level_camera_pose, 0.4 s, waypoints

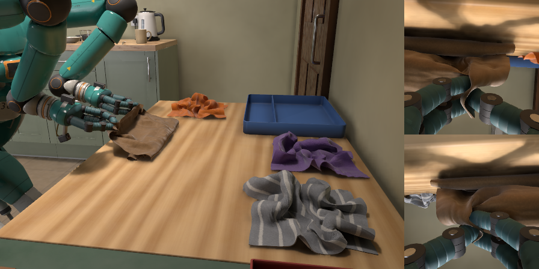R -230 254 810, 95 27 -15, 15 0 99, 0, tips 0 -2 141, 12 7 145, -12 8 145. L -201 250 983, 95 26 -16, 17 0 99, 0, tips 0 3 141, 12 -8 145, -12 -7 144. Base. Camera 318, 0 32 95, 100 1 0
R442563452595527485515500599000t500500500i500500500m500500500 L450562496595526484517500599000t500500500i500500500m500500500 B500500500

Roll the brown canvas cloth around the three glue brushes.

R441566453594532486515500599000t500521486i500479489m500478488 L448565496594531485516500599000t500481488i500520489m500518491
